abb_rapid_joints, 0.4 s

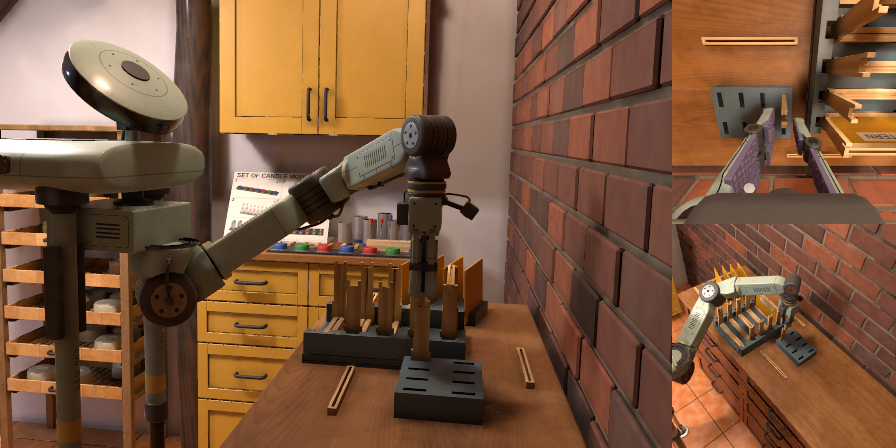R joints -40 122 79 75 61 107 -52, 750 -35 171, 0 0 -100, -17 99 0, 24. Torso joints 611. Base. Camera 1000 -1175 411, -33 93 -12, 94 34 2
MoveAbsJ [-40.3,121.6,78.7,74.8,61.0,107.5,-52.0], vmax, fine, tool0;
g_MoveTo 23.7;
Set_torso [610.5];
Set_base [0.0,0.0,0.0];

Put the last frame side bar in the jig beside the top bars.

MoveAbsJ [-42.0,119.7,79.3,79.3,62.0,104.5,-53.3], vmax, fine, tool0;
Set_base [0.1,0.0,0.0];
